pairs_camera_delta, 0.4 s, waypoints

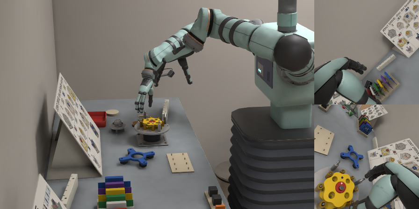R -46 10 2093, 0 94 34, -49 30 -82, 62, tips 13 4 105, 17 78 106, 3 79 105. L 46 -67 1531, -1 94 34, 99 -3 11, 81, tips 13 10 103, 18 -89 104, 3 -90 105. Base. Camera 859, 0 -94 -34

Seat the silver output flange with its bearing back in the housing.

R: position x=-75 y=+4 z=+54 rotation rx=-0.3 ry=+26.2 rz=+9.6 grip=-27 thumb thumb_x=+0 thumb_y=+14 thumb_z=-1 index index_x=+0 index_y=-10 index_z=-1 middle middle_x=+0 middle_y=-11 middle_z=+0 | L: position x=+0 y=+0 z=+0 | base forward=+0 left=+0 turn_left=+0.0
